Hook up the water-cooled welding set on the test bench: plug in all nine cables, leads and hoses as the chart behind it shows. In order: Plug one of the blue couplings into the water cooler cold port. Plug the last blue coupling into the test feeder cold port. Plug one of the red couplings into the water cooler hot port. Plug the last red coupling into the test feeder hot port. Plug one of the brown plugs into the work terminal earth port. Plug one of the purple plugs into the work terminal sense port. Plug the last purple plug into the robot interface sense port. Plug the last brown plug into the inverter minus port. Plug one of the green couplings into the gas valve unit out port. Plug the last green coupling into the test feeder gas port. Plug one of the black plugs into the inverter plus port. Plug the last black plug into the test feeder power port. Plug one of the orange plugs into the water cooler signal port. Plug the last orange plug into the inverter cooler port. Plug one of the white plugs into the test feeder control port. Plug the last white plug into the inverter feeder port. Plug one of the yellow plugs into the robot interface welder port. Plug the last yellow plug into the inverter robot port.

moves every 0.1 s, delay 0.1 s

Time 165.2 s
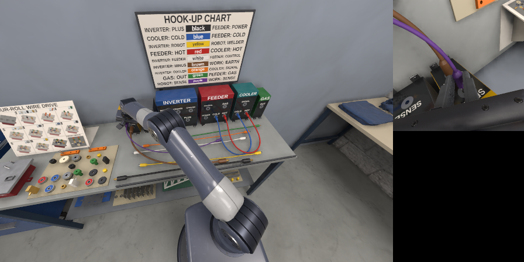C548 R395646393452583528412455484018e482575320 E492548

R500498508
R500499509
R499499510
R499499511
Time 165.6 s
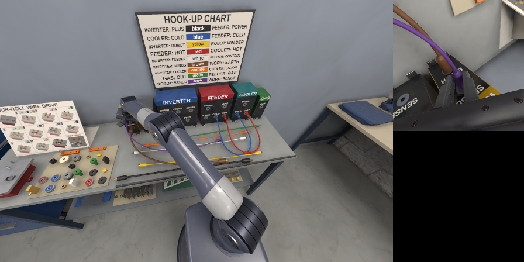C548 R394645397452583527412455484018e481579322 E492548

R499499511
R499500512
R499499509
hold
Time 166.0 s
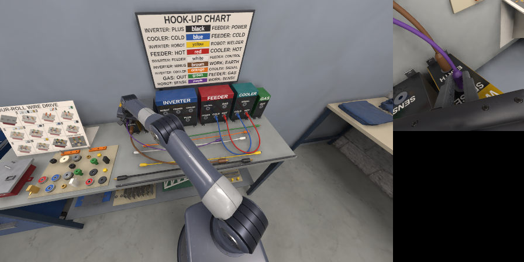C548 R394645399453584526412455484018e480584325 E492548

hold
R500499503
R501498498
R502498497
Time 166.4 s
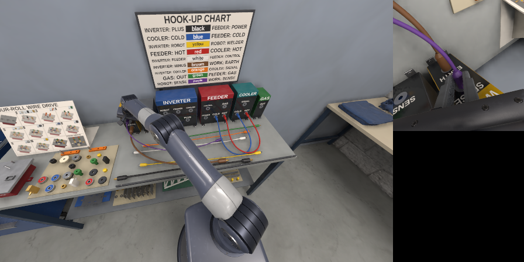C548 R394645399452584526412455484018e480583324 E492548

hold
hold
R502497499500500500510
R502497498500500500509
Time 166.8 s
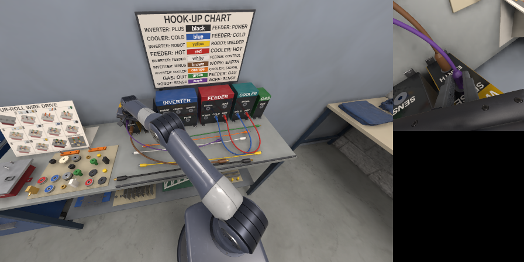C548 R394645398452583527412455483018e481581323 E492548

hold
hold
R503498498500501500503
R514485489
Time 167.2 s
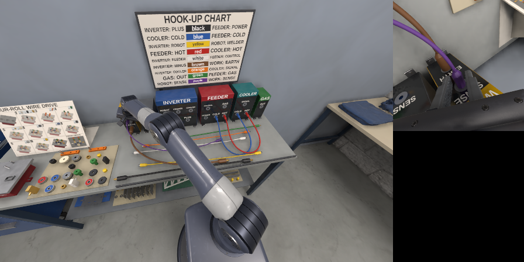C548 R394645398452583527412455484027e481580323 E492548

R528473480500501500500
R540478480500505498500
R548494485499510496500
R552502490498511496500
